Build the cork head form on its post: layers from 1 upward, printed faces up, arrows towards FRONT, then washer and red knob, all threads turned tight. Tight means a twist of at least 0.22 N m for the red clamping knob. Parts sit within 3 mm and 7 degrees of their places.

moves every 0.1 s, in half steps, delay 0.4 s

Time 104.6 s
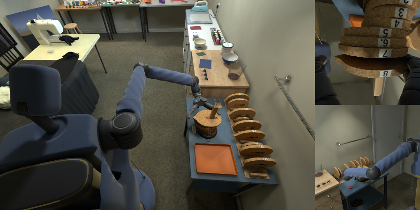C550 R578726412507508401600500507152t500383658i515606668m485606668e465662475

R611450523555498495500i500496503m500492505
R635466501563500494500i500495503m500493504
R641476485566500494500
R634480466566500494500e626390456
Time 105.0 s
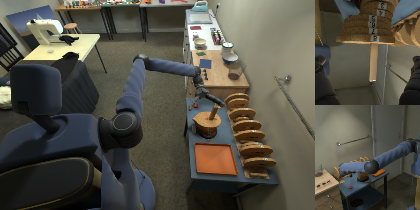C550 R586714425511526404599495510152t500383657i515623657m485624656e468643476

R627486444566500494500m500501499
R617496419566498494500
R607504399563498494500
R590514385560498492500e630432422
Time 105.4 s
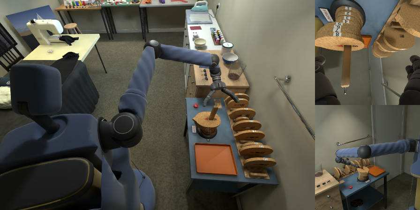C550 R614710424511565425599489505152t500382657i515617661m485616661e493617470

R575522375559498490500e632436411
R554528372556498491500e628448405
R537530379550500491500e623464403
R522524405538500493500e599478417
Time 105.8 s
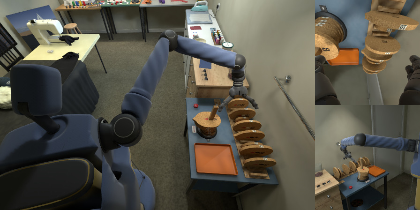C550 R637711407514591460599485500152t500382657i515617661m485616661e518600457

R511518433525500496500e573494439
R503508466e540500466
R499502486504500498500
hold
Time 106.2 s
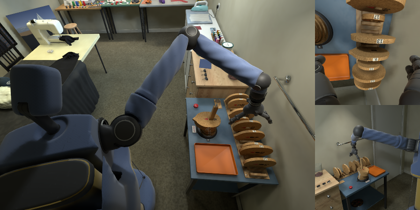C550 R647717385519598493598481494152t500382657i515617661m485616661e541591439

hold
R503520497
R508544497
R512566495
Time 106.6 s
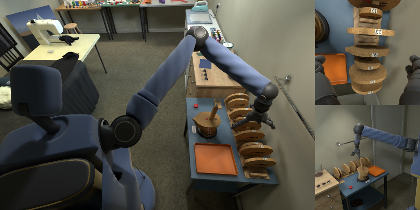C550 R648718381520598499598480494152t500382657i515617661m485616661e545589434

R514576496
R514576496e539544483
R514568496
R510550495
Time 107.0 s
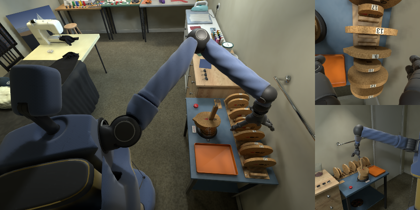C550 R650727381520598499598480494152t500382657i515617661m485616661e549594434

R505532497
R501514498
hold
hold
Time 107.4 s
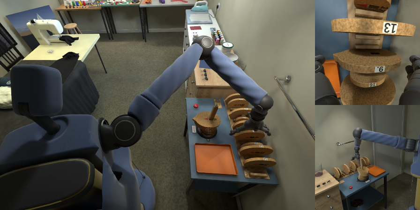C550 R653742381519598499598480494152t500382657i515617661m485616661e555602431

Rt500503503i500495502m500495502
Rt500511510i500487509m500487509
Ri500487509
Rt500511509i500488508m500489508
Rt500501500i500498501m500499500
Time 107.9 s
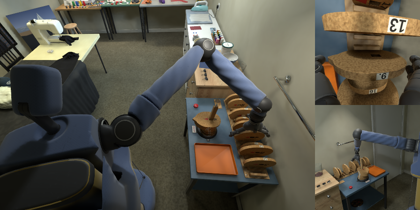C550 R653744381520598499598480494152t500382657i515617661m485616662e556603431

Rt500507503i500493503m500496501
Rt500514507i500487506m500491504
Rt500520510i500482508m500486506
hold
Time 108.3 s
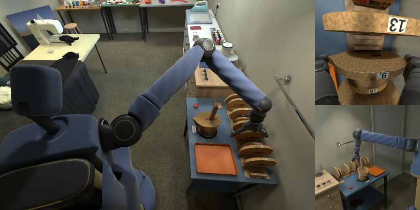C550 R653744381520598499598480494152t500390665i515608668m485605669e556603431

Rm500491504
R497492497t500518509i500481509m500495503
R494474498
R487448499i500480509
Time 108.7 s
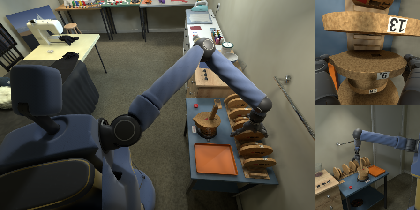C550 R653744381520598499598480494152t500392665i515607667m485600671e556603431

R470416501e470462513
R456392501e454446519
R445376502e445440521
R442368502499500502500i500479510m500495502e435438523
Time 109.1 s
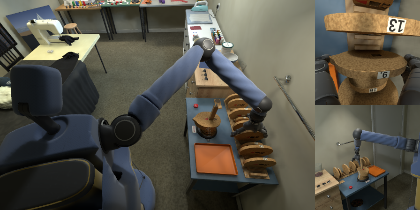C550 R653741381520598499598480493152t500393666i515608667m485600671e554601432

R441366510487500502500e417450537
R443370516475500504500e399474558
R448388526456500504500e385520583
R454408531439502505500i500478510m500496502e383566597
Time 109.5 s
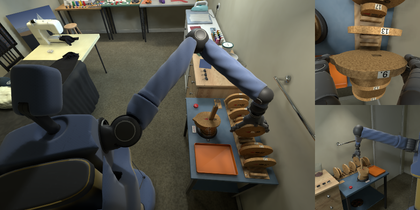C550 R644718381521598499598479494152t500393666i515608667m485600671e540587437

R460422537431502506500e391594594
R461428535430500507500
R457436534430500507500
R447442536431500506500i500477510m500497501e418632561
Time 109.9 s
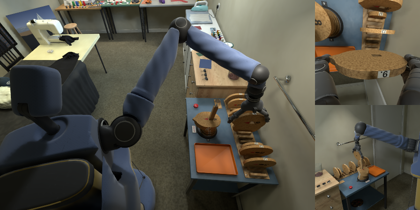C550 R632694385519596478598480498152t500393666i515608667m485600671e515588453

R433454540431500506500e408630553
R421466542432502504500e406638543
R408480547435502504500i500476510m500498501
R400492548437500506500
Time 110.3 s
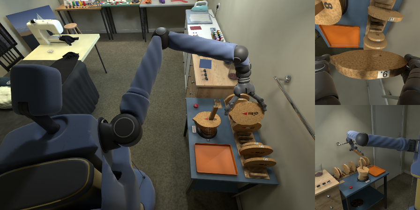C550 R623680391516575435599485507152t500393666i515608667m485600671e494611468

R393504547441500504500
R388512546446502504500i500475511
R403514538456504504500
R428512527468502504500
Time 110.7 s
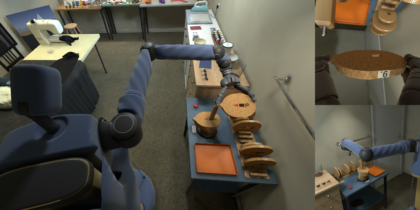C550 R606673400515539409599492512152t500393666i515608667m485600671e471641476

R458508514480502501500
hold
hold
Ri500474511m500499500
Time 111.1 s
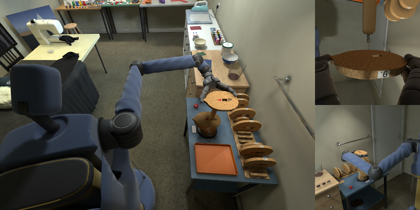C550 R585674408514506401599499514152t500393666i515608667m485600671e452668474

hold
R497514500503502500500e510472506
R497544503507502498500e512452511
R499558502507502498500i500473511
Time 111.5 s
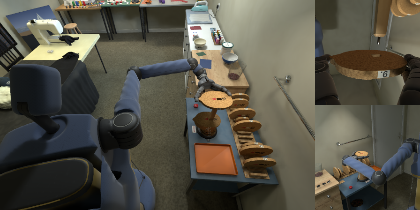C550 R582675410514500401599500514152t500393666i515608667m485600671e450671473

R498554499
R500538497
R498522496i500472512m500501500
R498512496
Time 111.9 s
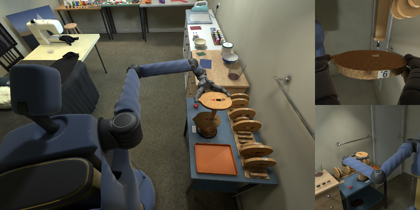C550 R582681411513503401599499513152t500393666i515608667m485600670e451665474

R497508497
R498508499
R500508497502500501500
R500520497
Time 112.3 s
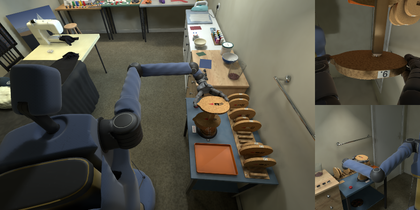C550 R582689411512503401599498512152t500393666i515608667m485600671e452665474

R497534497i500471512
R497550497
R498558499
R498562499
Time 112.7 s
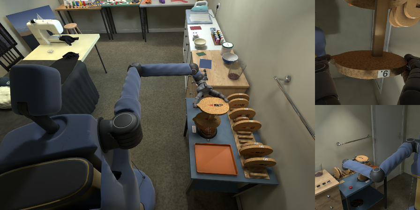C550 R582692411512504401599499512152t500393666i515607667m485600671e453665474

R498562499
R498562499i500470512m500502499e526496501
R500564497e528496501
R498558499
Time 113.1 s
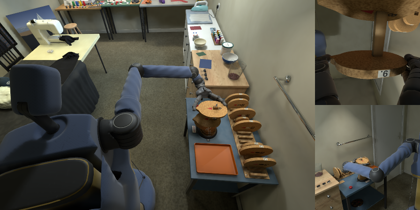C550 R582703411512504401599499512152t500393666i515607667m485600671e455666474

R498550499
R497530497
R497512497t500516508i500469513
hold
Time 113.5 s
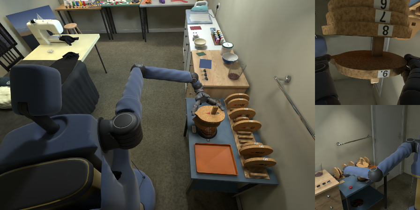C550 R582717411512504401599499512152t500393666i515607667m485600671e459667474

hold
Ri500471512m500503498
R498496499t500507504i500486507m500501499
R499496502t500499500i500501500m500501500
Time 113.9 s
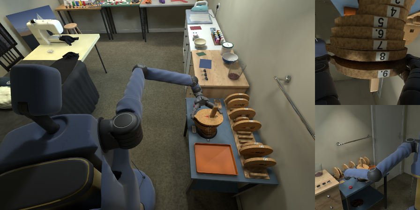C550 R582723411512504401599499512152t500393666i515607667m485600671e461668474

Rt500498499i500502499m500502499
R499496504t500497497i500503497m500504497
R499496504t500497496i500503496m500505496
R498496506t500492493i500509493m500512493
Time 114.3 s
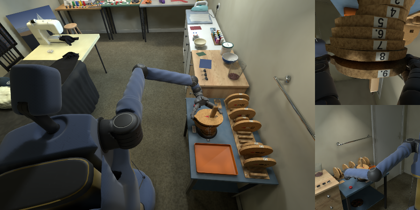C550 R582723411512504401599499512152t500392666i515608667m485600671e461667474

R498496506i500508495m500512493
R496494507i500505497m500511494
R495482514503500500500
R496464526507500498500t500499499
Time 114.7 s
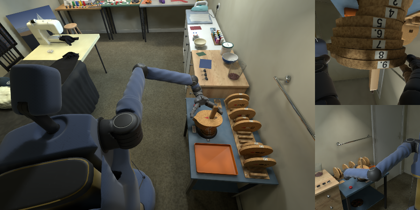C550 R582723412512504401599499512152t500388662i515612663m485606667e461666474

R504442541514500499500t500499499m500502499
R517428550523500499500
R546432548540500497500
R573446538553498494500
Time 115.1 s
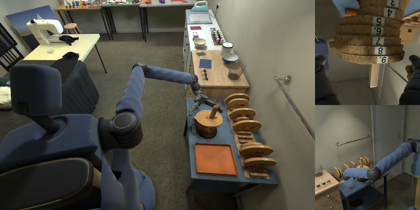C550 R581720416512506401599498512152t500383658i515616661m485616661e461662475

R593460528561498495500e586352487
R598472522563498494500
R603482510565498493500
R606492500565498493500
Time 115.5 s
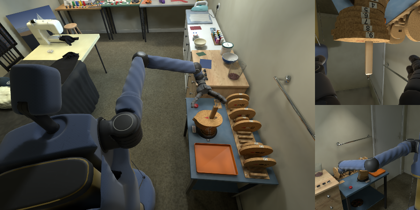C550 R590708426513531406599493512152t500382658i515616661m485618660e468637476

R607504490565498493500
R611512483566498494500e618412444
R612522479566498494500e629420432
R612530479565498493500e634432423
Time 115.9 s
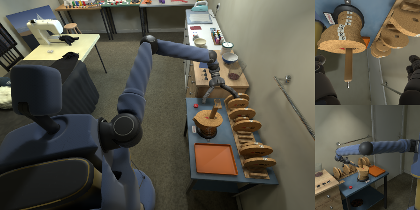C550 R612705431515568429599485507152t500382657i515616661m485618660e487610470

R604536482562498493500e634450418
R591536487556498493500e628466418
R568532493544498496500e602484432
R544522496531498495500e573494450
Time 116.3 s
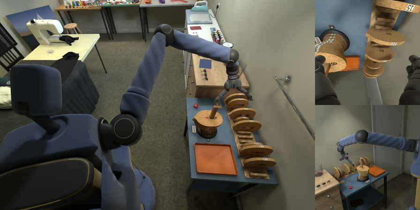C550 R635711429518592466598481499152t500382657i515616661m485618660e512593456

R520510499
R504500498507500498500
R498496499
hold
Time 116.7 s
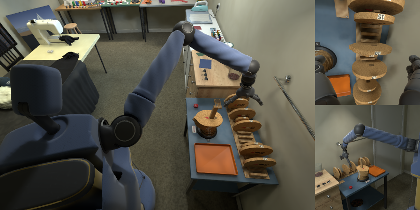C550 R651718429520598496598480494152t500382657i515616661m485618660e532586443

hold
hold
R503518497t500501501i500499501m500499501
R508542497t500505504i500495504m500495504
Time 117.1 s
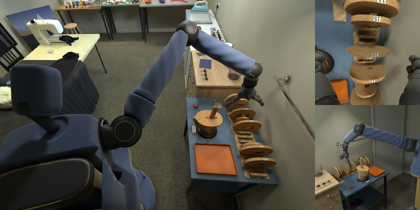C550 R652718429520598499598480493152t500382657i515616661m485618660e534586441

R514566496t500502501i500498501m500498501
R517574496t500507505i500494504m500494504e541558496
R515574495t500499499i500502498m500500499e541556493
R514564496t500502502i500499501m500499501e536550492
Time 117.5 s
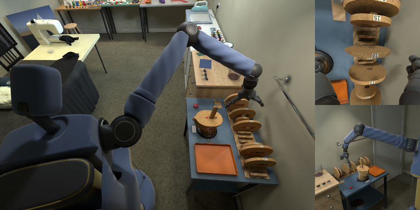C550 R653723428520598499598480493152t500383658i515615662m485617661e536589442

R508548497t500497498i500503497m500502498e529544494
R504532498e522536496
R501514498e515520495
hold
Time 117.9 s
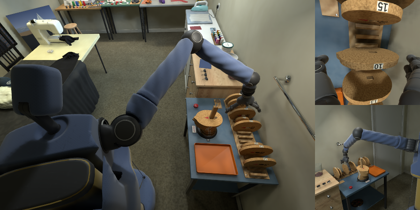C550 R657738428520598498598480493152t500386661i515613663m485614663e542599441

Ri500502499
Rt500499500
R500496497t500502503i500495504m500495503
Rt500511509i500488509m500488509
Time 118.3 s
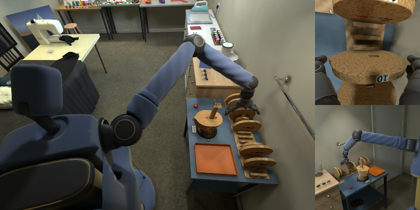C550 R657743428520598499598480493152t500385660i515613663m485614662e544602441

Rt500513510m500488509
Rt500514510i500493505m500488509
Rt500503502i500496502m500496502
Rt500509504i500491504m500491504
Rt500516508i500485507m500484507
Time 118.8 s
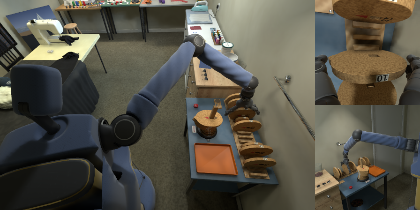C550 R657743428520598499598480493152t500390664i515607668m485608667e544602441

Rt500520509i500483507m500482507
Rt500520510i500484507m500482508
R497496497i500487506
R498492499t500520509i500491504m500481508
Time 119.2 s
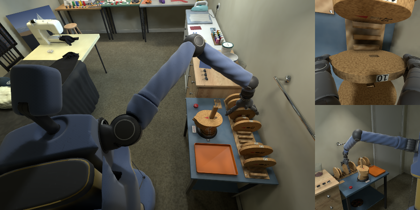C550 R657743428520598499598480493152t500392666i515605669m485606668e544602441

R496476499
R490454499
R473424500
R458400503m500479509e457446510
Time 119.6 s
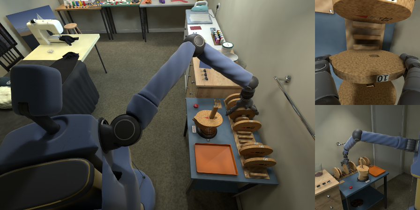C550 R657743428520598499598480493152t500394667i515599672m485606668e544602441

R449384503e448434508
R445376502497500500500e442430505
R445374499493500502500e434436509
R445376497486500501500e427452516
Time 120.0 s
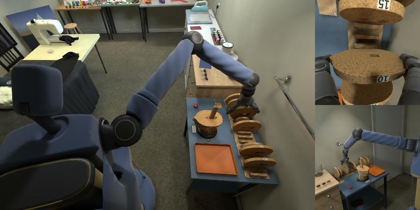C550 R654732428521598499598479493152t500395667i515599672m485606668e537593443

R447384491467500501500t500518509i500492504m500478510e417486537
R451394486448500502500e414524555
R455408485436500503500e422556565
R459420480435500501500i500493504m500478510e433576564
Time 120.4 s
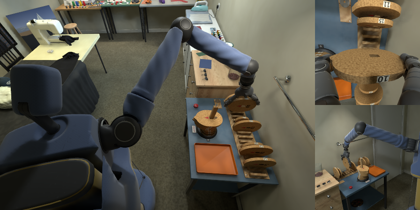C550 R643707429521598496598479494152t500395667i515599672m485606668e520578445

R459426477434500503500
R455430476434498503500
R446440477435498504500i500494503
R435452477435500504500e441630552
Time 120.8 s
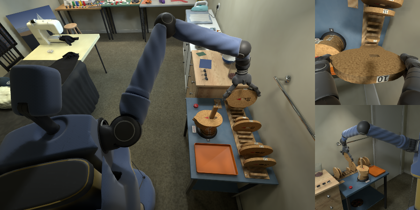C550 R633687425521591463598478502152t500394667i515599672m485606668e501585457

R428468476438502504500e434628545
R422482477444502504500
R415494476448504505500
R406504476448504505500i500495502m500476510
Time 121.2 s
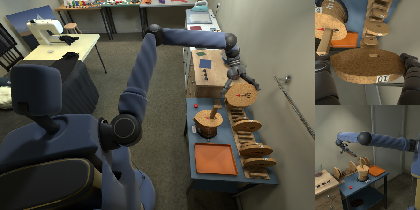C550 R623673420521566428598483513152t500394668i515599672m485606668e486607469

R402516478449506506500
R399524478454506504500
R409524479460506503500e431636487
R429520483469506502500e451600486
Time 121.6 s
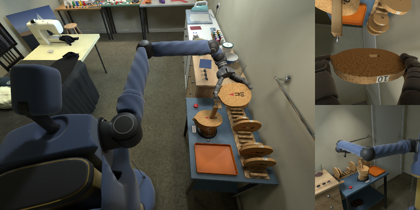C550 R607670415519535408598491517152t500394668i515599672m485606668e468637476

R455512487480504501500e473558492
R478504492e493528496
R493498496497502500500e506502500
hold
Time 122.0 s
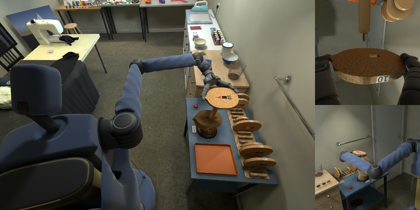C550 R587674411516506402599498516152t500394668i515599672m485606668e452666474

R500498497i500496501m500475510
R498512499497502500500
R500540500490502499500
R502560501489502498500
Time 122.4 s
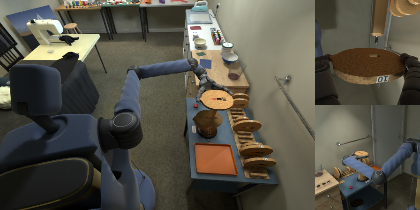C550 R583675410515500401599500515152t500394668i515599672m485606668e450670473

R500560500
R498540499
R497524495
R497512495t500518508i500497502m500474511
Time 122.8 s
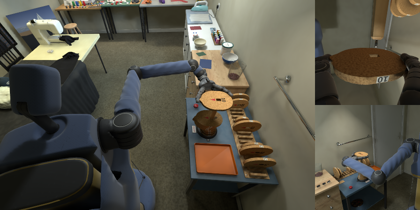C550 R584681410514496401599500514152t500394668i515599671m485606668e452674472

R498510496
R500510497
R500510497
R498516499
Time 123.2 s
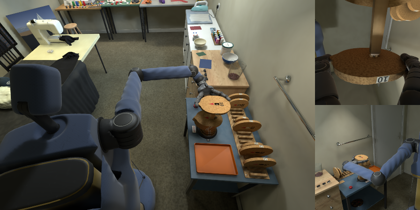C550 R584689410513494401599500513152t500394668i515599671m485606668e452674472

R498534499
R498550499i500498501m500473511
R498564499
R498568499e524488505
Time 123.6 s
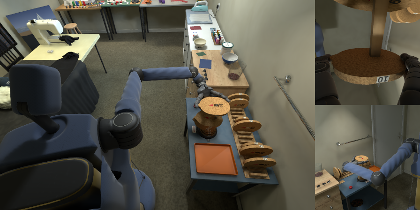C550 R584692410513494401599500513152t500394667i515599672m485606668e453674472

R498570499
R498566499i500499501m500472512
R498560499502500501500
R498542499
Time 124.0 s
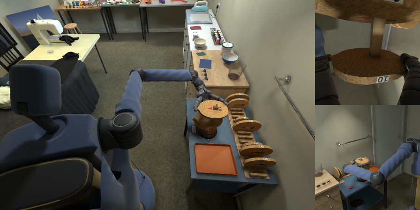C550 R584704410513494401599500513152t500394667i515599672m485606668e456674472

R498518499
hold
hold
Rt500509505i500499500m500484507
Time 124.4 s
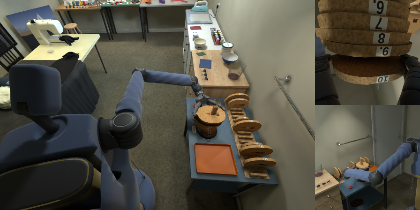C550 R584718410513494401599500513152t500394667i515600672m485606669e460674472

R499498502t500501500i500499500m500498501
R497498503t500499499i500502499m500501499
R497498503t500498498i500504498m500503498
R497496503t500496497i500505496m500503497
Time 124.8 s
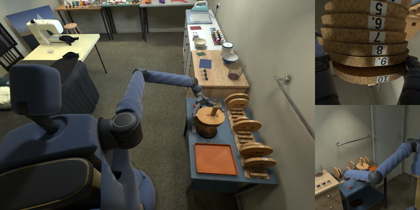C550 R584719410513494401599500513152t500394667i515600672m485606669e460674473

R499496504t500492493i500511492m500508493
R498496506t500492494i500512492m500507495
R496494507t500495496
R495478517503500500500i500506497m500502499
